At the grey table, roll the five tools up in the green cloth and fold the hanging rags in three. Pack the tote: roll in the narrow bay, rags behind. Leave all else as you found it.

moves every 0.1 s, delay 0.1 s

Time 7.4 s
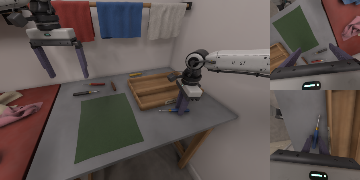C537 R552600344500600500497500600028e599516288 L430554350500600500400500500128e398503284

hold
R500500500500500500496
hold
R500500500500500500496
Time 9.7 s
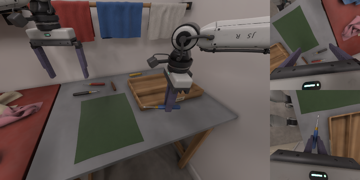C537 R531579330500600500500500600018e592503287 L430554350500600500400500500128e398503284

B516500526
R499501501 L499501501 B527501543
R498501502 L498502501 B535502555
L498501500 B539502562
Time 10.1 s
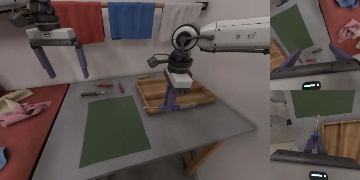C537 R530579330500600501500499600018e592503287 L429554350500600500400500499128e398503284

R499500500 B539502562
B535502557
B528502545
B518501530
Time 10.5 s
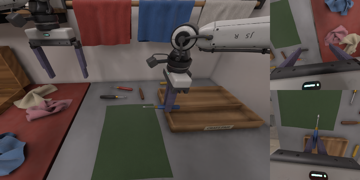C537 R530579330500600500500500600018e593503284 L429554350500600500400500499128e399503284

R501499499 L501499499 B507500512
R502499499 L502499500
hold
hold
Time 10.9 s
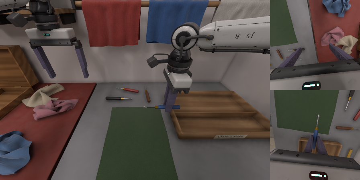C537 R530579330500600501500499600018e592503287 L430554350500600500400500500128e398503284

hold
hold
hold
R496500499 L503500502500496500495
R492500497 L507501504500492500486
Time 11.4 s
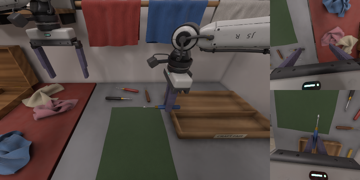C537 R530579330500600501500499600018e592503287 L430554350500600500400500499128e398503284

R489501496 L511502506501488500500
R486501495 L514503507501484500477
R485502494 L515504508501483500500
R485503494 L515505508501483500485
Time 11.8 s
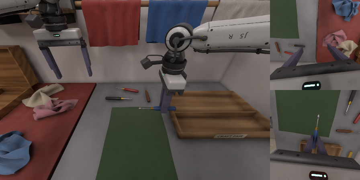C537 R525579328500600501500499600018e589503288 L435555353500600501402500478105e402503286

R485503495 L515507508501483500500
R485503495 L514508508501484499493
R485504495 L514509507501484499500
R485504495 L515510507501483500492
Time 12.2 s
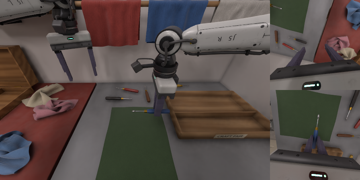C537 R518581325500600500500500600018e583502291 L442558357500600502413501451089e408504290

R485505495 L515511507500483500500
R486506495 L515512507500484499493
R486506495 L515513506501484499500
R486506495 L514514506501483499494
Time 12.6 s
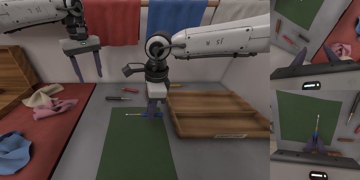C537 R511584323500600501500499600018e579503293 L449564360500600502428502431074e413505293

R486508496 L515515506501483499500e511502505
R487509497e488500503 L515515506501484500493
R488509496 L515515506501484500500
R488509496 L514517506500483499494
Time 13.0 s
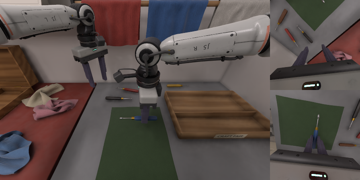C537 R505587321500600501500499600018e573503294 L455570363499600504448503415061e418507295

R489512496 L514518506500483499500
R490513497 L515519506500484499495
R493514498 L515523505500484499500
R495514499 L515527505501484499496
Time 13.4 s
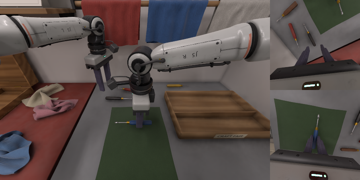C537 R501592320500600501500499600018e570505296 L461578365500600503468503405050e423510297

R497514499 L513529505501485500500
R499512499 L511529504500487500500
R500509500 L508524503500490499500
R500507500 L506518501500493499500
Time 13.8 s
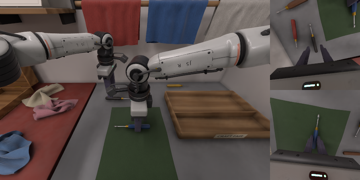C537 R500598319500600500500500600018e568508297 L466590367500600503490503401046e428516300

L503509501
hold
hold
hold
R500500500499500500500 L500500500
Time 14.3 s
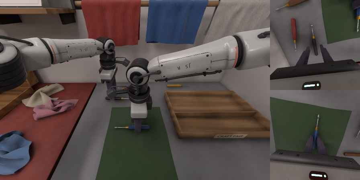C537 R500599319500600501500499600018e568508298 L468594367500600503494503400046e429519301

R500500500499500500512 L500501500500500500497
L500504500
L500507500
L500509500
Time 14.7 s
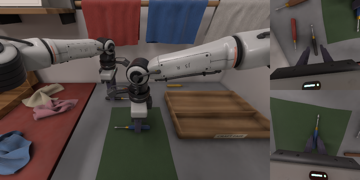C537 R500599319500600500500500600030e568509298 L468595367500600503494503400044e429519301

L500510500501500500496
L500510500
R500498500 L500508500500500500496
R501490501501500500500 L500505500
